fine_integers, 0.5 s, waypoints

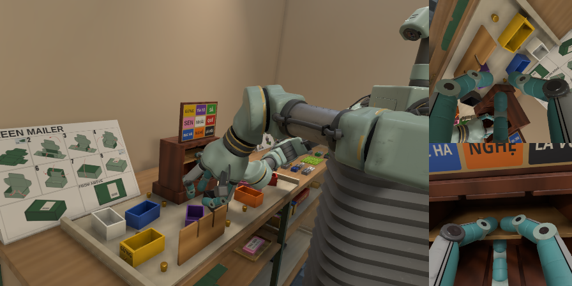R 647 -72 164, 94 -35 2, -28 -78 -56, 11, tips 0 -13 147, 11 3 145, -14 7 147. L 525 330 213, 48 -27 -84, 70 70 17, 23, tips 0 20 147, 17 -10 146, -17 -10 146. Base. Camera 388 837 456, 22 -95 -24, -97 -24 9
64682,-7155,16399,-18623,9581,-21115,1080,0,-1314,14673,1050,264,14478,-1448,731,14678,52464,33020,21279,10388,23468,-737,2319,0,2006,14679,1686,-951,14630,-1685,-953,14630,0,0,0

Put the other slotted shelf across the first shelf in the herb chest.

59833,-8376,17399,-19355,9027,-17209,2269,0,-1906,14670,1597,895,14678,-1651,890,14680,52841,25380,17279,23203,19200,786,2331,0,1961,14691,1715,-994,14620,-1717,-994,14621,-13,12,7
